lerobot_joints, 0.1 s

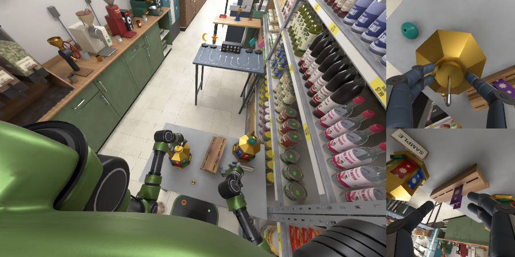R joints -37 -31 122 -57 -64 -76, 384 -126 211, 50 15 -85, -67 70 -27, 62, tips 0 -40 145, 12 39 147, -12 39 147. L joints 8 -13 114 29 -75 130, 428 218 185, -1 1 -100, 75 -66 -1, 56, tips 0 35 144, 12 -37 147, -12 -37 146. Torso joints 814. Base. Camera 99 19 1006, 52 15 -84, 27 -96 0
{"right_j1.pos": -37.3, "right_j2.pos": -31.0, "right_j3.pos": 121.9, "right_j4.pos": -57.0, "right_j5.pos": -64.0, "right_j6.pos": -75.8, "right_grip.pos": 49, "right_thumb_x.pos": 0.0, "right_thumb_y.pos": -40.2, "right_thumb_z.pos": 145.2, "right_index_x.pos": 11.5, "right_index_y.pos": 38.8, "right_index_z.pos": 146.7, "right_middle_x.pos": -11.5, "right_middle_y.pos": 38.9, "right_middle_z.pos": 146.6, "left_j1.pos": 7.9, "left_j2.pos": -12.6, "left_j3.pos": 113.5, "left_j4.pos": 29.5, "left_j5.pos": -74.8, "left_j6.pos": 129.7, "left_grip.pos": 44, "left_thumb_x.pos": 0.0, "left_thumb_y.pos": 35.4, "left_thumb_z.pos": 144.3, "left_index_x.pos": 11.5, "left_index_y.pos": -37.2, "left_index_z.pos": 146.5, "left_middle_x.pos": -11.5, "left_middle_y.pos": -37.4, "left_middle_z.pos": 146.2, "t1.pos": 813.6, "forward.pos": 0.0, "left.pos": 0.0, "turn_left.pos": 0.0}

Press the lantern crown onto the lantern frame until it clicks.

{"right_j1.pos": -37.3, "right_j2.pos": -31.0, "right_j3.pos": 122.0, "right_j4.pos": -57.1, "right_j5.pos": -64.0, "right_j6.pos": -75.8, "right_grip.pos": 49, "right_thumb_x.pos": 0.0, "right_thumb_y.pos": -39.5, "right_thumb_z.pos": 145.3, "right_index_x.pos": 11.5, "right_index_y.pos": 38.6, "right_index_z.pos": 146.7, "right_middle_x.pos": -11.5, "right_middle_y.pos": 39.3, "right_middle_z.pos": 146.9, "left_j1.pos": 7.8, "left_j2.pos": -12.3, "left_j3.pos": 116.4, "left_j4.pos": 29.1, "left_j5.pos": -77.5, "left_j6.pos": 131.3, "left_grip.pos": 65, "left_thumb_x.pos": 0.0, "left_thumb_y.pos": 49.4, "left_thumb_z.pos": 145.3, "left_index_x.pos": 11.5, "left_index_y.pos": -49.2, "left_index_z.pos": 146.5, "left_middle_x.pos": -11.5, "left_middle_y.pos": -47.9, "left_middle_z.pos": 146.1, "t1.pos": 813.5, "forward.pos": 0.0, "left.pos": 0.0, "turn_left.pos": 0.0}
